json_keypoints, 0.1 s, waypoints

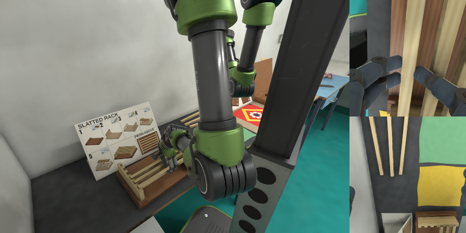R 368 -468 393, 0 0 -100, -98 18 0, 126, tips 0 -75 146, 12 74 147, -12 74 147. L 263 119 98, -4 2 -100, 98 -22 -4, 11, tips 0 15 144, 12 -13 146, -12 -13 146. Base. Camera -137 575 734, 53 -68 -51, -80 -61 -2
{"right": {"points": [368.0, -467.4, 512.8, 440.3, -480.4, 393.0, 296.5, -454.6, 392.6], "thumb": [0.0, -74.9, 145.6], "index": [11.5, 73.7, 146.7], "middle": [-11.5, 73.7, 146.7]}, "left": {"points": [268.1, 116.9, 217.6, 278.3, 115.6, 97.0, 248.1, 122.2, 98.4], "thumb": [0.0, 14.6, 144.4], "index": [11.5, -13.4, 145.8], "middle": [-11.5, -13.5, 145.7]}, "base": [0.0, 0.0, 0.000]}

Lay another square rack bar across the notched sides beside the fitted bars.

{"right": {"points": [369.0, -467.4, 512.0, 438.6, -479.8, 392.2, 300.0, -455.0, 391.9], "thumb": [0.0, -65.9, 145.6], "index": [11.5, 64.7, 146.7], "middle": [-11.5, 64.7, 146.7]}, "left": {"points": [268.7, 116.3, 217.2, 273.1, 116.8, 96.9, 253.6, 121.1, 97.9], "thumb": [0.0, 10.6, 143.4], "index": [11.5, -9.4, 144.8], "middle": [-11.5, -9.5, 144.7]}, "base": [-0.1, -0.5, 0.000]}
